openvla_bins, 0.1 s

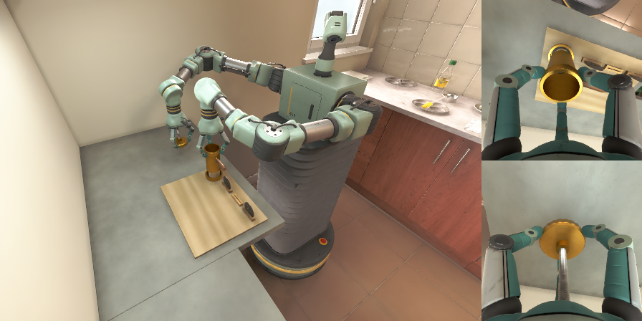R -287 -94 1070, -1 79 61, -94 20 -27, 68, tips 0 -41 146, 37 22 146, -36 21 146. L -112 -42 895, -2 79 62, 98 13 -14, 58, tips 0 36 146, 32 -18 146, -32 -19 145. Base. Camera 668, 2 -79 -61

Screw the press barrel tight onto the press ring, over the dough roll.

128 128 128 128 128 128 95 128 128 128 128 128 128 128 128 128 128 130 130 128 128 128 78 128 128 128 128 128 128 128 128 128 128 128 128
